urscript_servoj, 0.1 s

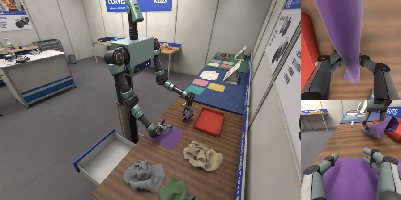R joints 10 -3 37 75 -76 -42, 364 15 850, 0 95 -31, 100 0 0, 60, tips 0 -39 146, 12 37 146, -12 37 146. L joints 15 -2 62 -3 -77 -1, 483 218 834, 0 0 -100, -100 3 0, 15, tips 0 20 145, 12 -9 145, -12 -15 147. Torso joints 923. Base. Camera 744 -845 1716, -46 70 -55, 84 54 -2
servoj([0.1718, -0.0504, 0.6403, 1.3054, -1.3181, -0.7258]) # right
rq_move(135) # right
set_thumb([0.000, -0.039, 0.146]) # right
set_index([0.012, 0.037, 0.146]) # right
set_middle([-0.012, 0.037, 0.146]) # right
servoj([0.2547, -0.0421, 1.0897, -0.0459, -1.3389, -0.0112]) # left
rq_move(224) # left
set_thumb([0.000, 0.020, 0.145]) # left
set_index([0.012, -0.009, 0.145]) # left
set_middle([-0.012, -0.015, 0.147]) # left
set_torso([0.923])
set_base([0.000, 0.000, 0.0000])

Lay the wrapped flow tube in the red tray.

rq_move(133) # right
set_index([0.012, 0.038, 0.146]) # right
servoj([0.2476, -0.0395, 1.1393, -0.0430, -1.3824, -0.0146]) # left
rq_move(255) # left
set_thumb([0.000, 0.010, 0.140]) # left
set_index([0.012, -0.003, 0.143]) # left
set_middle([-0.012, -0.003, 0.143]) # left
set_base([0.000, 0.000, -0.0001])
